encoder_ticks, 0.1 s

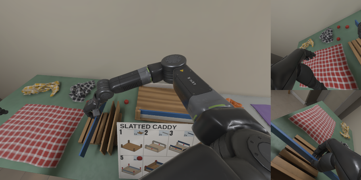R joints 88 22 -103 100 74 -45 20, 425 44 126, -4 -6 -100, 44 90 -7, 3, tips 15 37 124, 21 56 125, 4 55 125, -13 53 122, -27 53 109. L joints 76 83 -56 123 80 -75 31, 401 339 313, 0 0 -100, -98 17 0, 96, tips 15 12 123, 21 -106 124, 4 -106 125, -13 -107 122, -28 -104 102. Torso joints 398. Base. Head -25 45. Camera 66 -32 632, 64 -30 -71, -42 -91 0
3044,2302,874,3185,2895,1537,2276,3,15,37,124,21,56,125,4,55,125,-13,53,122,-27,53,109,2910,2987,1409,3449,2961,1190,2400,96,15,12,123,21,-106,124,4,-106,125,-13,-107,122,-28,-104,102,398,0,0,2048,1763,2559

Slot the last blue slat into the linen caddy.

3056,2318,888,3191,2915,1537,2259,0,14,52,119,21,47,122,4,49,122,-12,51,122,-27,53,109,2910,2987,1409,3450,2961,1190,2401,96,15,12,123,21,-106,124,4,-106,125,-13,-107,122,-28,-104,102,398,0,0,2048,1763,2559
